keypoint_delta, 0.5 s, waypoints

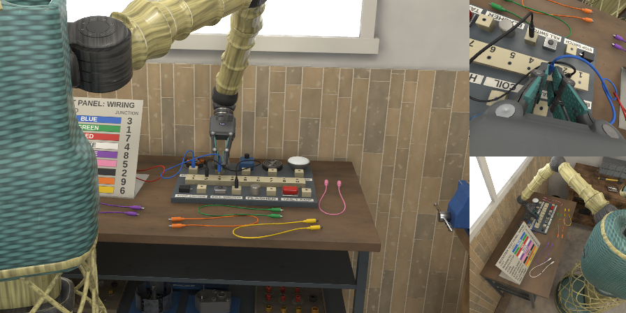R -34 698 1824, -4 77 -64, -100 -1 5, 11. Base. Camera 775, 1 35 94, 100 -2 0

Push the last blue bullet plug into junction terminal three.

R496511499503499500514501499 B500500500
